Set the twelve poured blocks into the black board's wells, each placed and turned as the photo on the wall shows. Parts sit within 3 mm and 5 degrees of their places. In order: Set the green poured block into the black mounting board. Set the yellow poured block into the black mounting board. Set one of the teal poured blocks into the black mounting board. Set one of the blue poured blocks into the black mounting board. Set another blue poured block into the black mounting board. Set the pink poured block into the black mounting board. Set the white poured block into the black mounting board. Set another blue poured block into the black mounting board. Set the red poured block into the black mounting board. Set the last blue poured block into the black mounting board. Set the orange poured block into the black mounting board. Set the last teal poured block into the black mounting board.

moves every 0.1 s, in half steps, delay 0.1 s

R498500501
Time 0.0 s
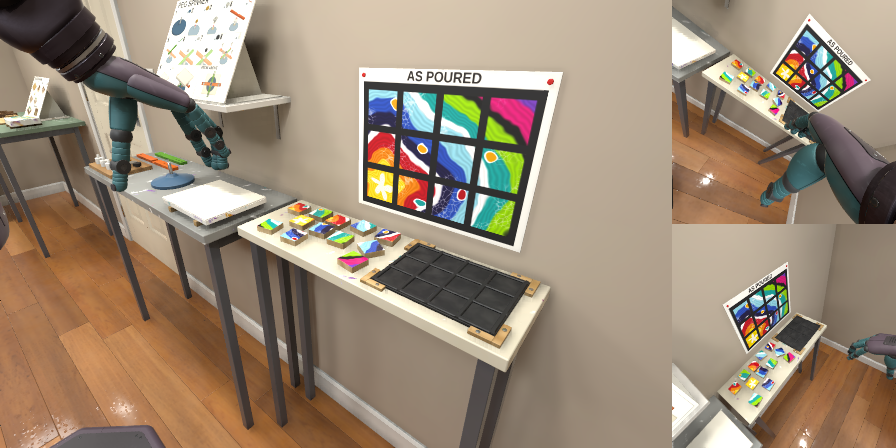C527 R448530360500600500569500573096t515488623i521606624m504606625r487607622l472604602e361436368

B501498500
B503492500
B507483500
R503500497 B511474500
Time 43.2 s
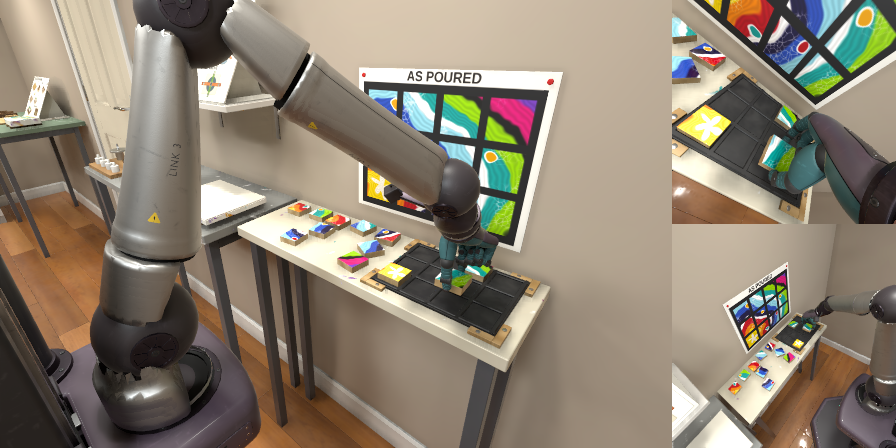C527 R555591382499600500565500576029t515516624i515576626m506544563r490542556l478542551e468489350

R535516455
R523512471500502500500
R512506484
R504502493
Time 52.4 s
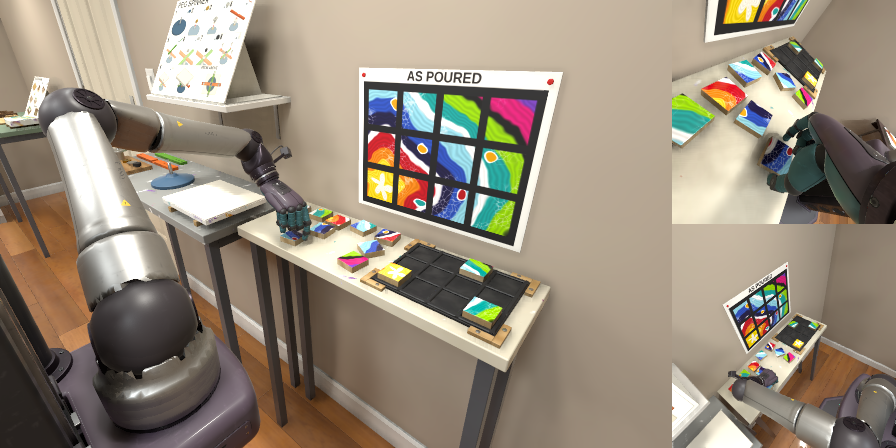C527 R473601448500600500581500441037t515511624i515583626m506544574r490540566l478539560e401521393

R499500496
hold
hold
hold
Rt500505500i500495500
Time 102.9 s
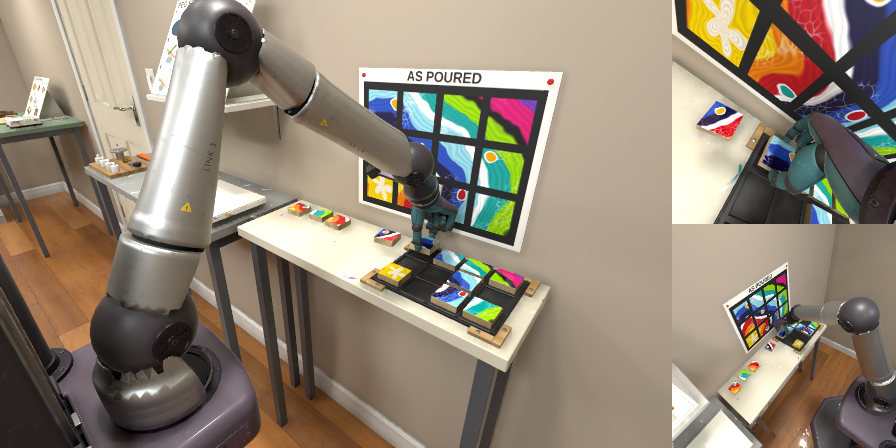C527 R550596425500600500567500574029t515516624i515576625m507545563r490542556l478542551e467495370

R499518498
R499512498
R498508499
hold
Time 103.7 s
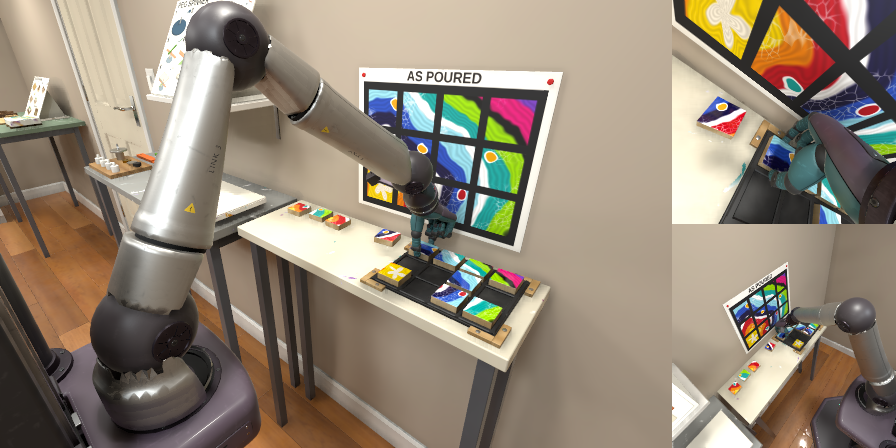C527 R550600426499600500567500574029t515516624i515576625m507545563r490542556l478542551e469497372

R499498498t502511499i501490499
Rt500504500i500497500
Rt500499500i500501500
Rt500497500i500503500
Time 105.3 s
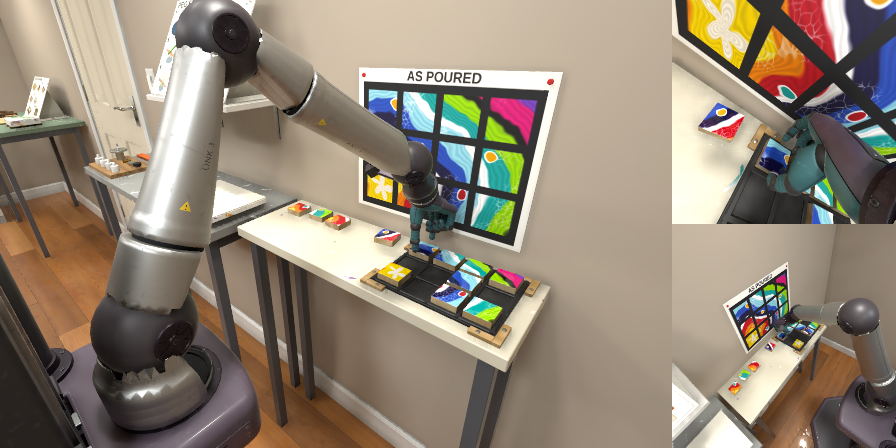C527 R549594426499600500567500574037t515511624i515582626m507543574r490541565l479539559e467495371

R440474544
R424478561
R415486574
R407492583e429508537
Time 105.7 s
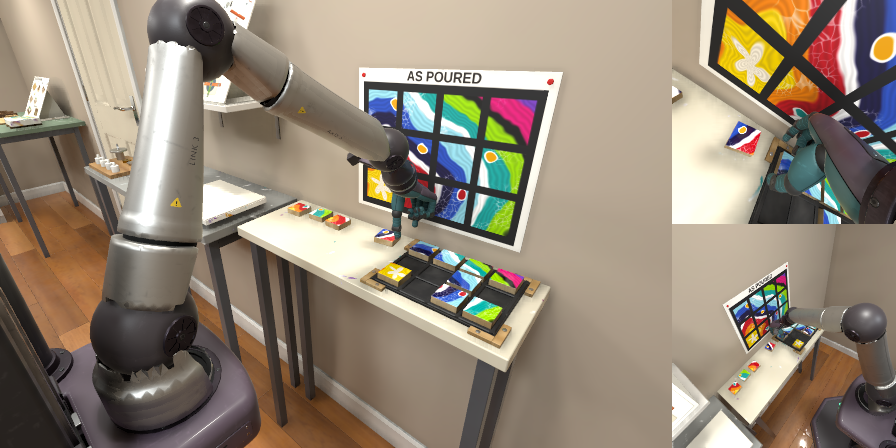C527 R538590434500600501568500573037t515511624i515582626m507543574r490540566l479539559e459494371

R402496586e427512542
R398500587e425518542
R400504587499502498500e429522541
R405512583e431526543
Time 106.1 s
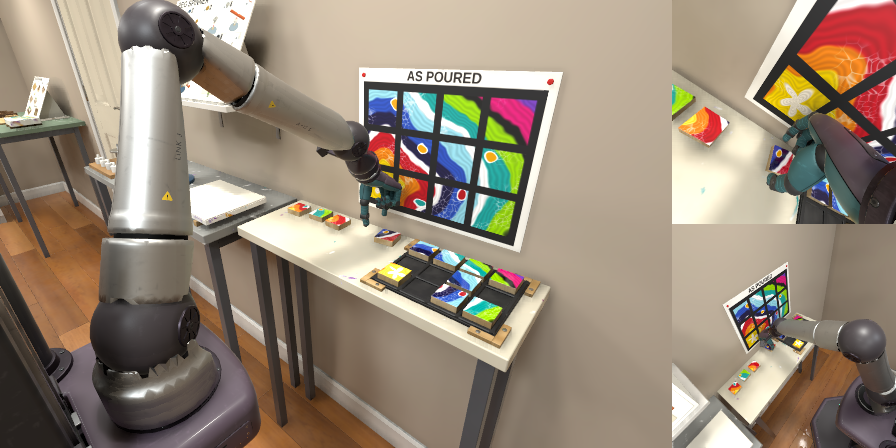C527 R520590451500600501568500573037t515511624i515582626m507543574r490540566l479539559e444496379

R410516578e435530543
R422520568
R435522556
R453520540
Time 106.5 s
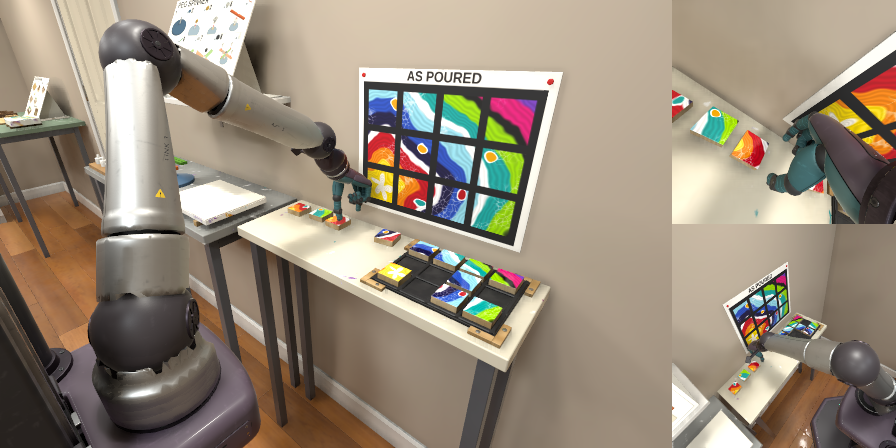C527 R507593463500600500569499573037t515511624i515582626m507543574r490540566l479539559e435500384

R466518528
R482512516
R491506507
R496502501
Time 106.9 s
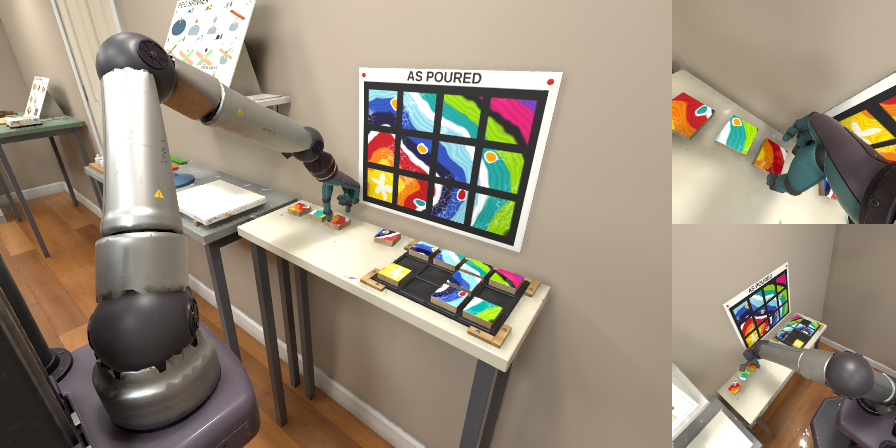C527 R501596468500600500569500573037t515511624i515582626m507543574r490540566l479539560e431503389

hold
R499500498
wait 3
R499512498498500501500
R499522498
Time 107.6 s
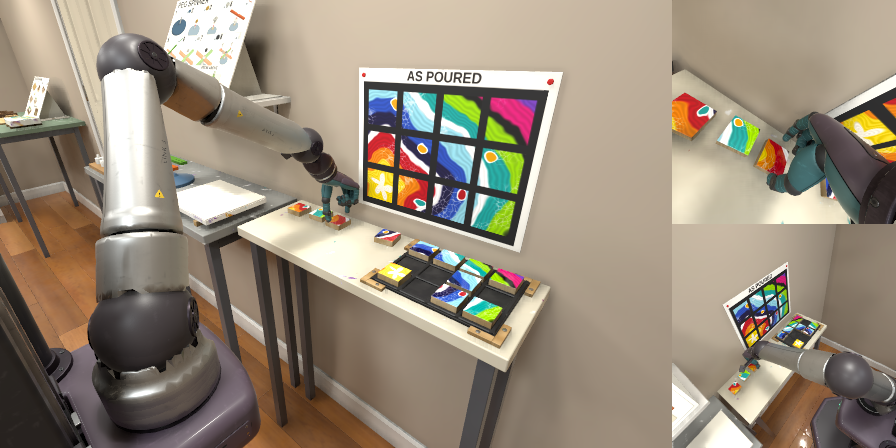C527 R501597468500600500569499573037t515511624i515582626m507543574r490540566l479539560e431504389

R499528498
R499522498501500502500
R499514496
hold
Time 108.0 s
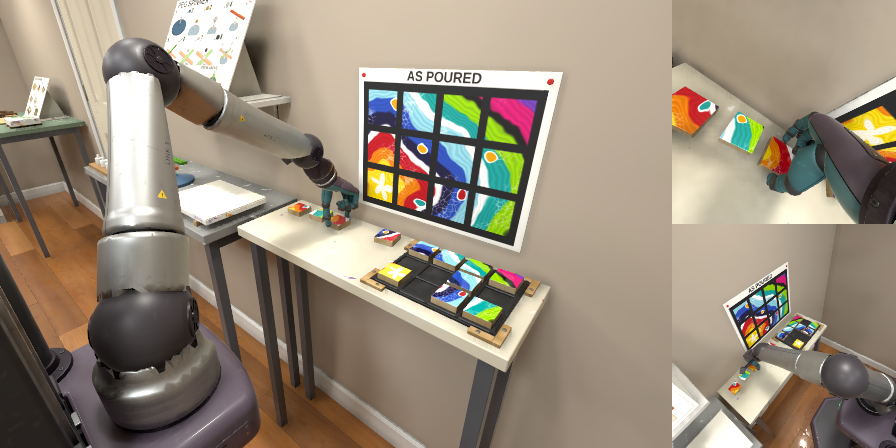C527 R501601468500600499569500573037t515511624i515582626m507543574r490540566l479539559e432505390

hold
hold
Rt500505500i500496500
hold
Ri500495500
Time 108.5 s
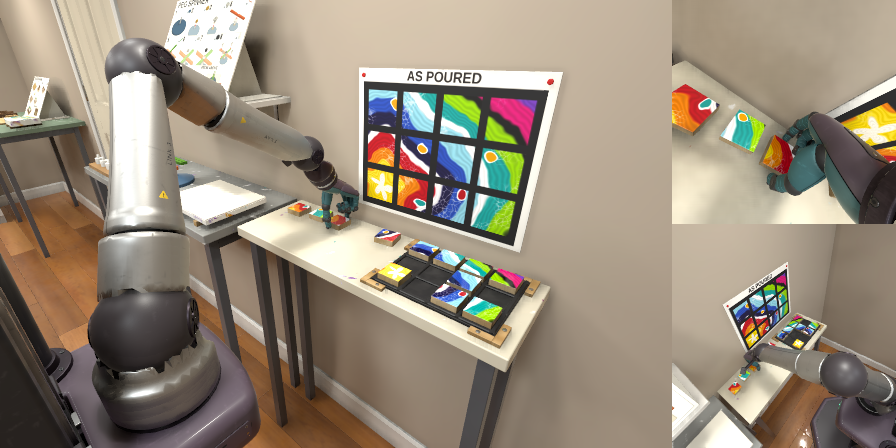C527 R501602468499600500569501573035t515512624i515581626m507543574r490540566l479539559e432505391

Rt500504500i500495500
Ri500499500
Ri501495499m500500499
Rt500508499i501490498m500500497r500500498l500500498
Rt500512498i501486498r500500497
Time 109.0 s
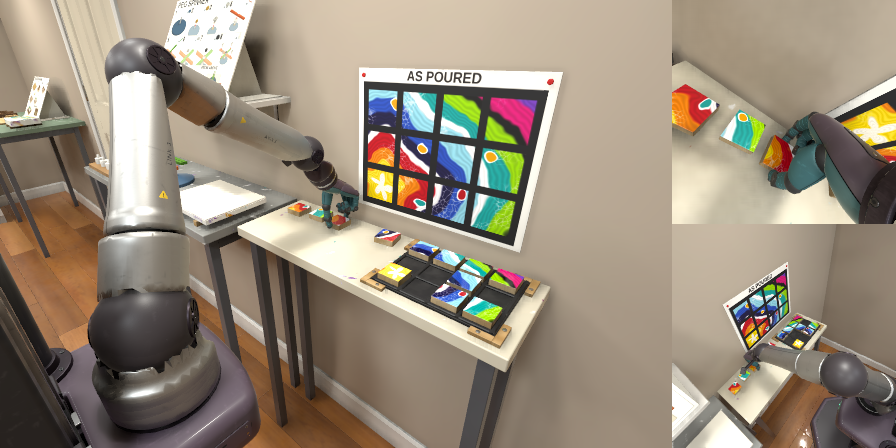C527 R501602468499600500569501573029t515515625i515577625m507543574r490540566l479539559e432505391

Rt501513498i501488498m500500497r500500497l501500497
R501492498t501514498i501487498m500500497r500500497
R501484498m500500497r500500497l501501498
R501472498m500500497r500500497l500500498
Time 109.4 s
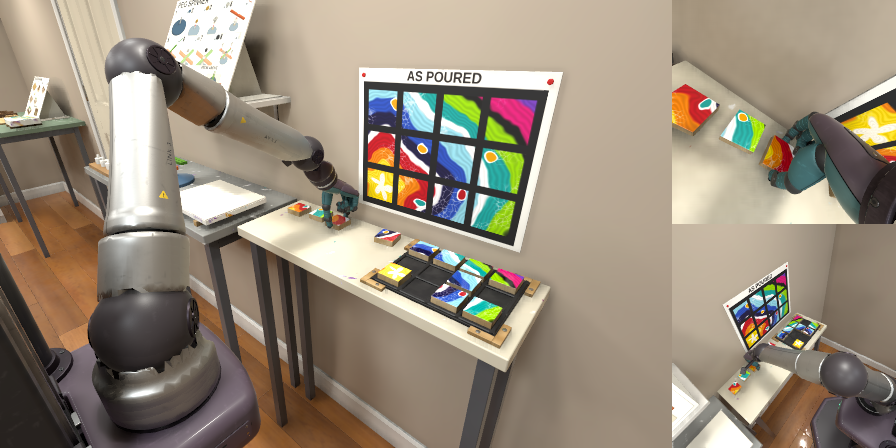C527 R501602468499600500569501573028t515516624i515576625m507543570r490540562l479539556e432505390

R501466496500498500500
R507462488500490500500m500500497r500501497l500500498
R514460477500478500500
R528464461500462500500m500500497r500501498l500501498
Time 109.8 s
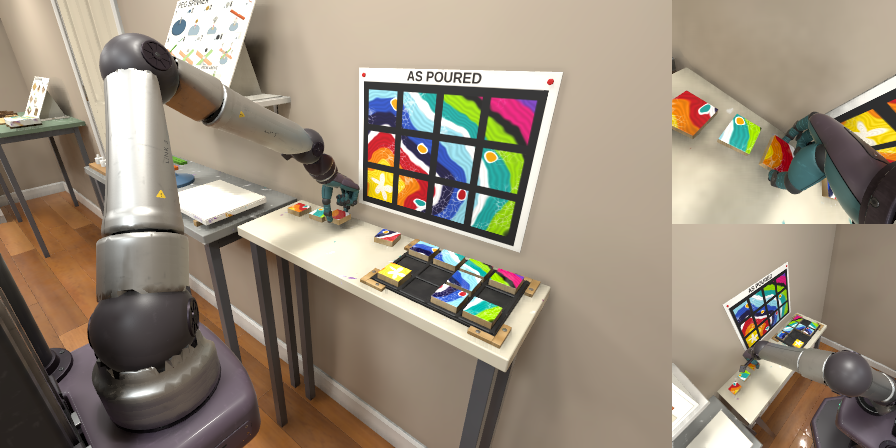C527 R501596467499600500566501575028t515516624i515576625m507543566r490541559l479540554e434501386

R538466445500448500500
R551474429500438500500m500501498r500501498l500501498e616456417
R556478419502432499500e610468421
R560486412502428499500
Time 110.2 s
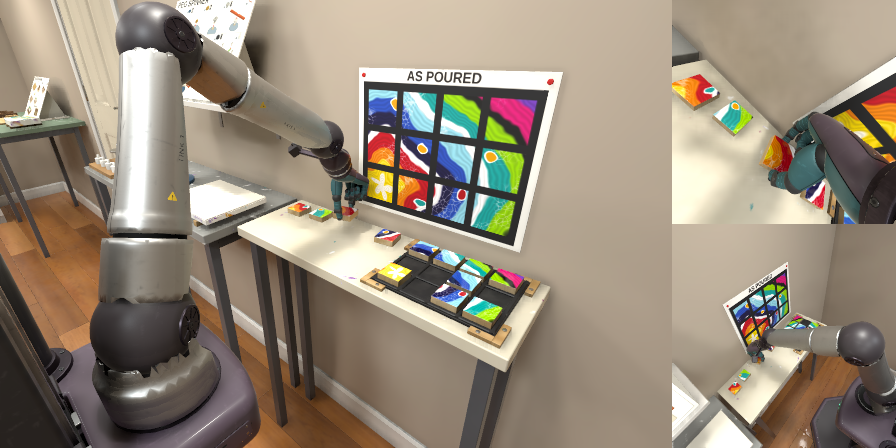C527 R508591458500600499541502591029t515516624i515576625m507544563r490542557l478541551e453493373

R563490407502424501500
R566494404502424501500
R570496403502422501500
R569502401502424501500
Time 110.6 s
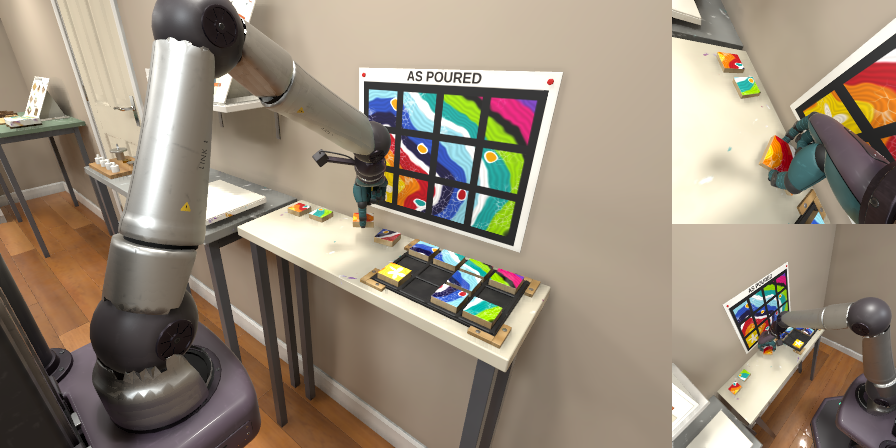C527 R518590445500600499504501600029t515516624i515576625m507544563r490542556l478541551e464493366

R570504403501424502500
R566510404501426502500e580538502
R561514410500428500500
R554518420500436500500
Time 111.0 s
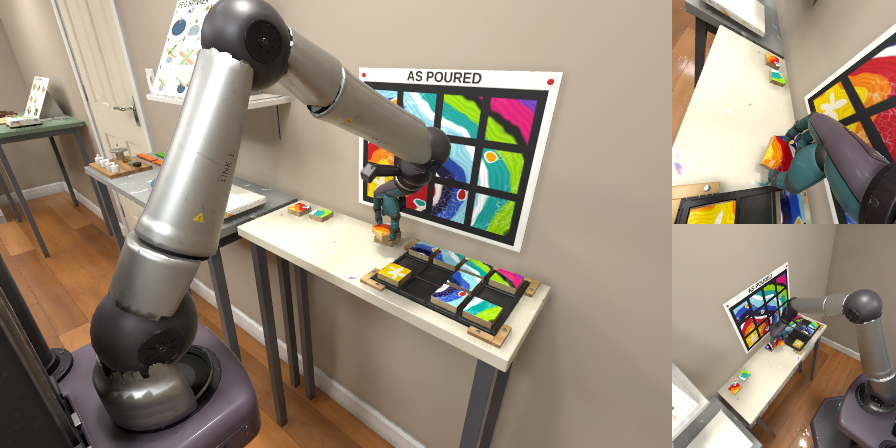C527 R531590427500600500455500590029t515516624i515576625m507544563r490542556l478541551e481498364

R545518433498444501500
R533518449499458502500
R523514464499470502500
R512510478498482501500
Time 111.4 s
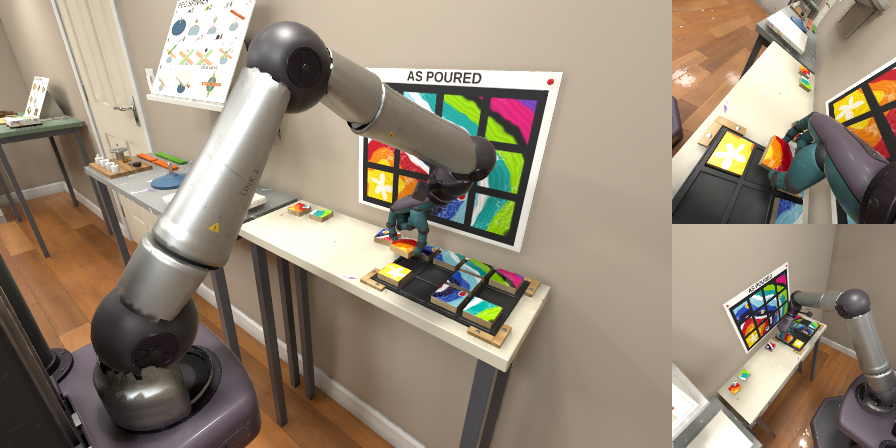C527 R538593417500600501432500573029t515516624i515576625m507544563r490542556l478541551e488503364

R505506488500490500500
R501504496
R499502498500498500500
hold
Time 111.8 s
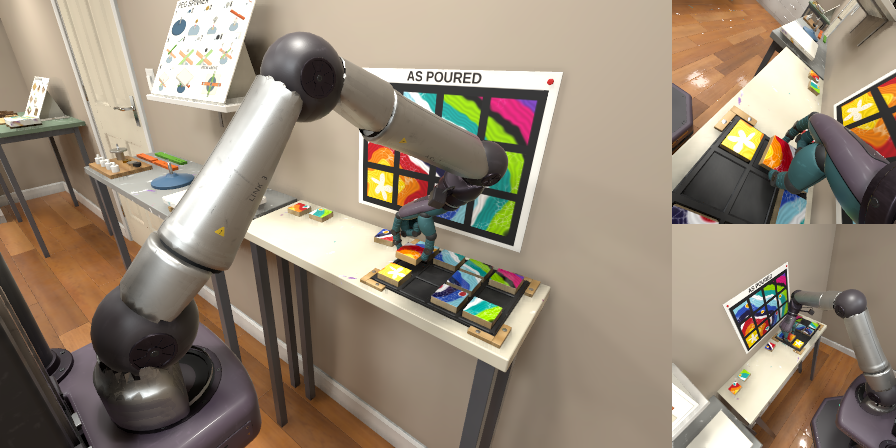C527 R540595414500600500426500567029t515516624i515576625m507544563r490542556l478541551e491505364

hold
R499500498
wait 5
R498498501
hold
hold
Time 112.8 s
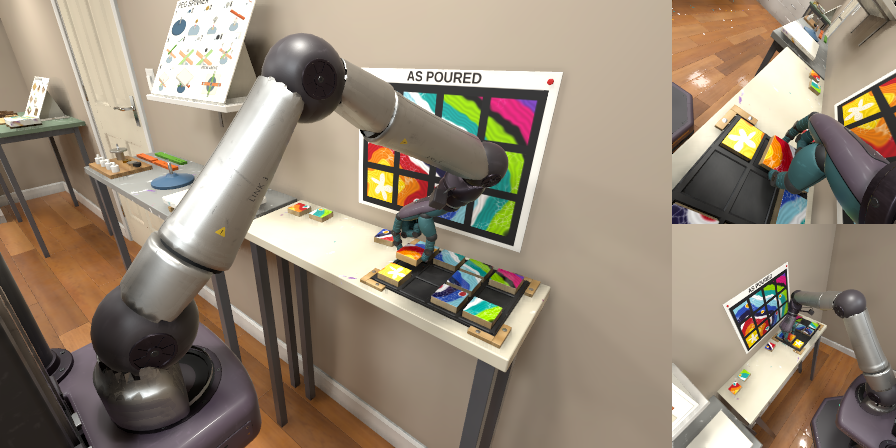C527 R540595414500600500426500567029t515516624i515576625m507544563r490542556l478541551e492506365

R498500499
hold
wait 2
R498508499498500501500
R497518497
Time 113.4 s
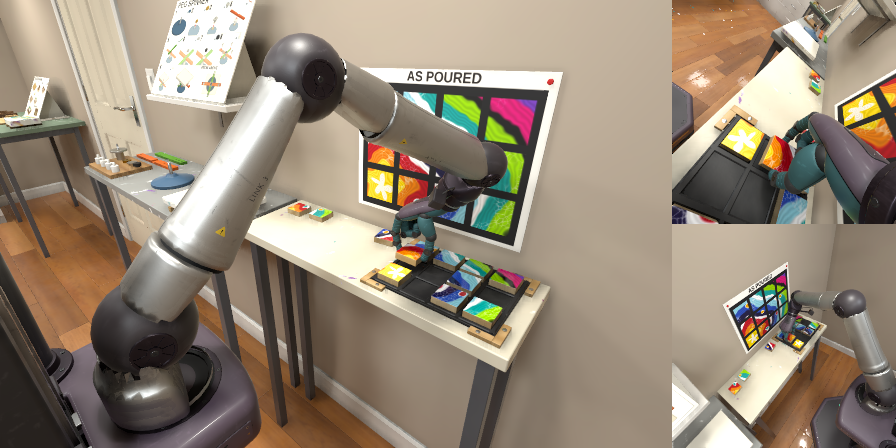C527 R540595414500600500426500567029t515516624i515576625m507544563r490542556l478541551e492506365

R497522497
R498520499
R499514498
hold
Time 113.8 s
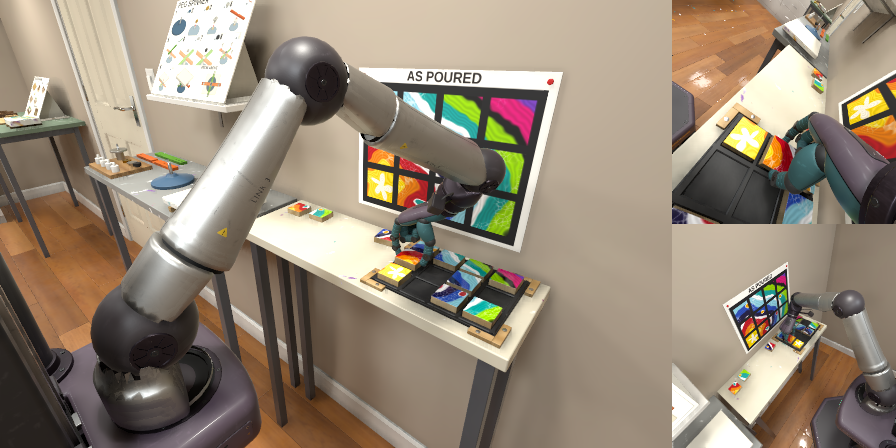C527 R539598414500600499426500567029t515516624i515576625m507544563r490542556l478541551e492506365

R499504498
hold
hold
hold
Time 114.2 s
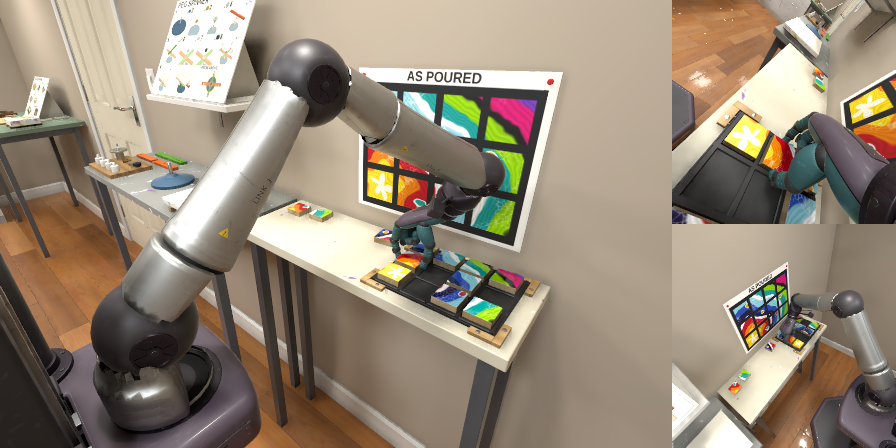C527 R539600414500600499426500567030t515515624i515576625m507544563r490542556l478541551e493507366

Rt501507499i501493499r500501500
Rt500499500i500499500r500500499
Rt500498500i500502500r500499500
Rt500496500i500504500r500499500
Rt500496500i500505500
Rt500498500i500504500m500500501r500500501l500500501
Rm500499506r500498503
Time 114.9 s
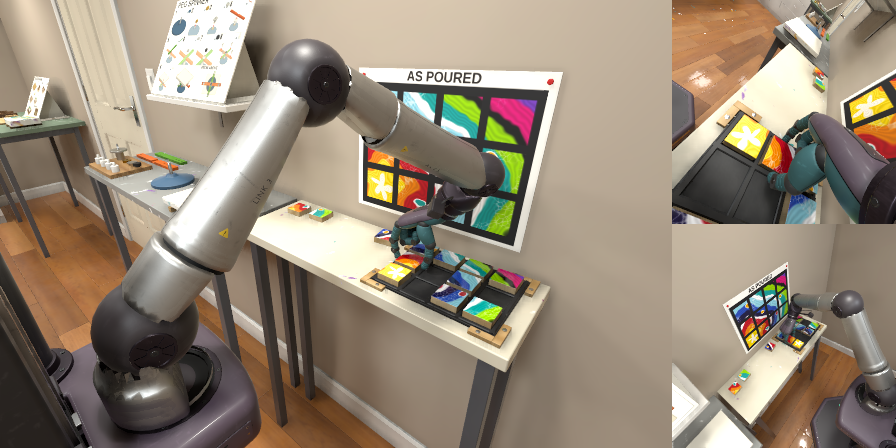C527 R539600414500600499426500567036t515511624i515581625m507544563r490541556l478541551e493507366

Rm500498507r500499506l501498505
R498496499m500499507r500499504l501499504
R498490499m500501505r500500503l501498504
R498482499r500501504l501499503
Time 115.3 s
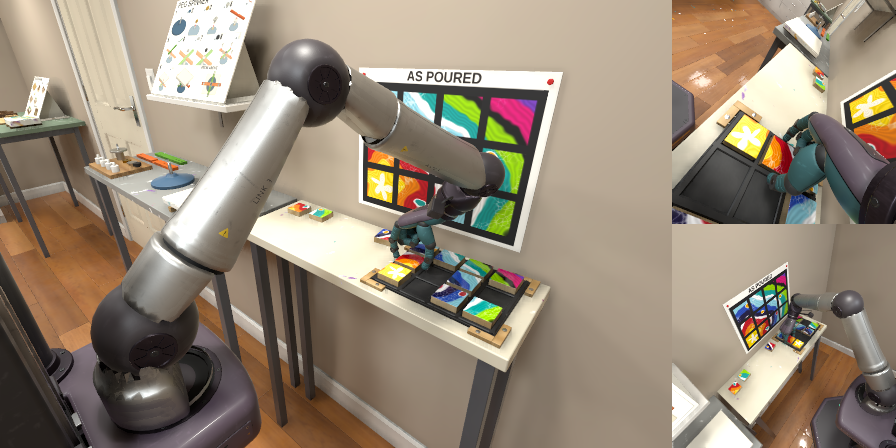C527 R539600414500600499426500567036t515511624i515582625m507543571r490540561l479539555e493507365

R499474498m500501502
R497472505501500498500r500500502l500500502
R494472516503496495500r500500502
R488476539507494494500
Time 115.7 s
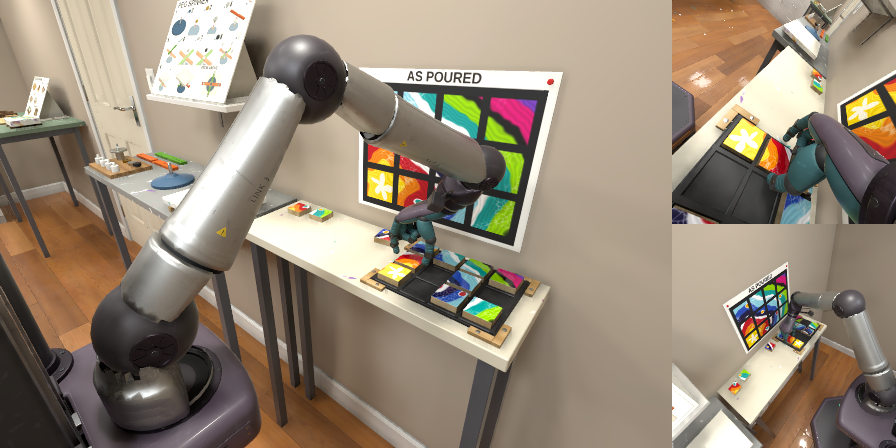C527 R539596414500600499426500567037t515511624i515582625m507544574r491540565l479538558e492506365

R482480561510490491500l500501501
R476488584514490490500
R470498600516488489500e488508532
R469506602516488489500e492512538
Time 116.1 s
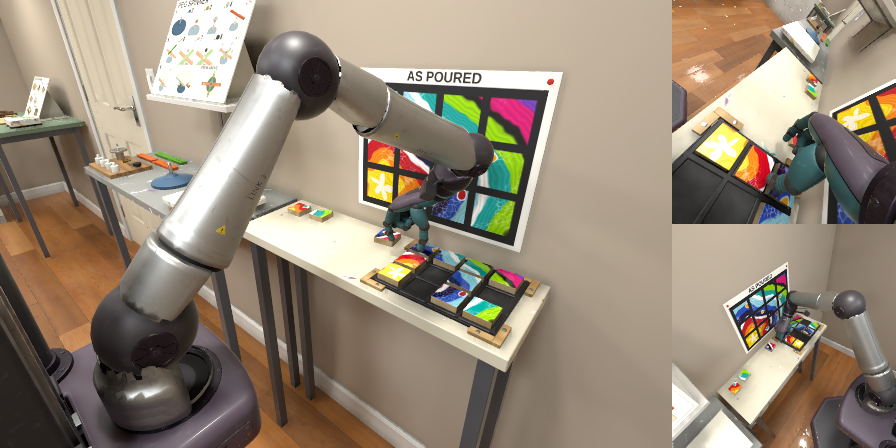C527 R536593426505600506422501562037t515511624i515582625m507544574r491540566l479539560e489505368

R472512591516488489500e495514535
R477514571514490490500
R483514551512492492500
R488508532
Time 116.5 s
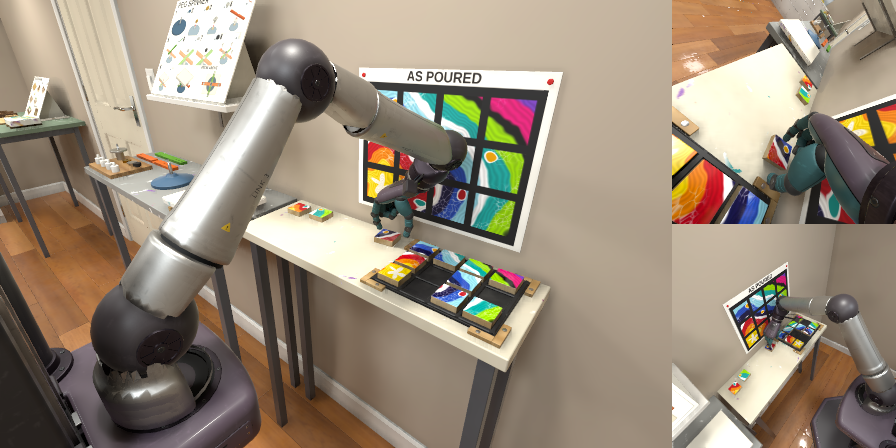C527 R532595442510598514418500557037t515511624i515582625m507544574r491540566l479539560e488507373

R494504516
R498502507502498499500
R498502501
R499502498
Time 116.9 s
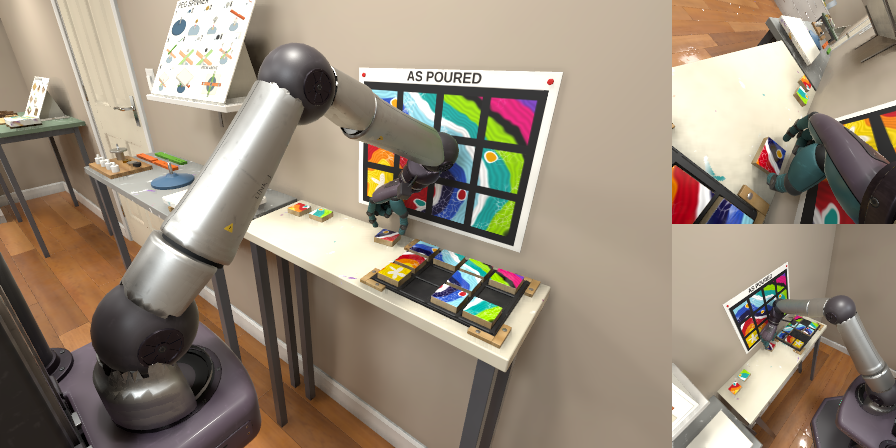C527 R531596445511598517417500556037t515511624i515582625m507544574r491540566l479539560e489508374

R499502498
hold
R499500498
hold
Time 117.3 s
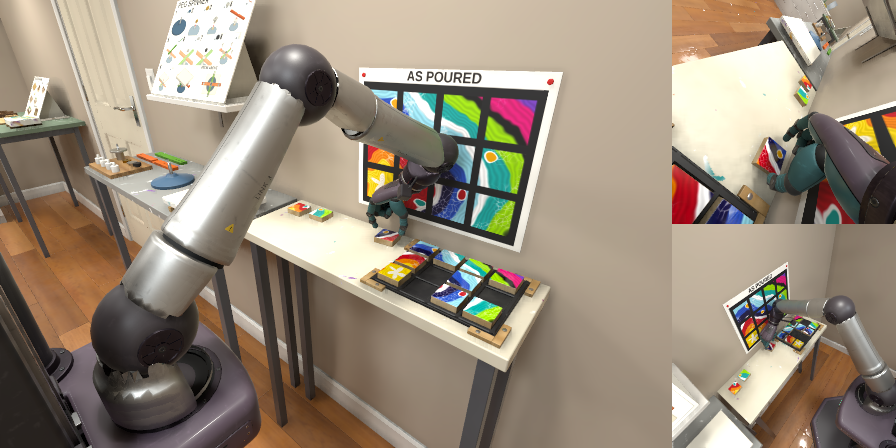C527 R531597445511598517417500555037t515511624i515582625m507544574r491540566l479539560e489508374

hold
R499510498501502498500
R499520498
R498526499
R499522498
